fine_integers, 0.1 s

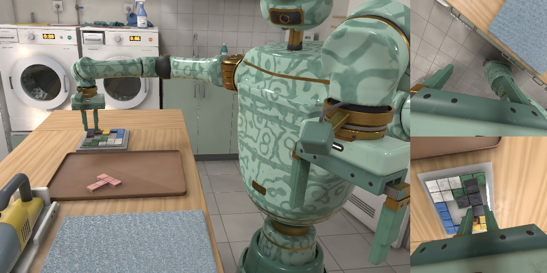R 490 -562 61, -1 1 -100, 96 -28 -1, 25. L 400 405 233, 0 0 -100, 0 -100 0, 110. Base. Camera 715 606 469, -49 -80 -36, -86 51 3
48984,-56210,6102,-25083,-18762,5,2464,40039,40538,23278,31412,12,-10,11000,0,0,0

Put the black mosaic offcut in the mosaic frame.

49281,-58320,5292,-25955,-17732,99,0,40028,40566,23268,31414,12,-13,11000,-1,-1,-1
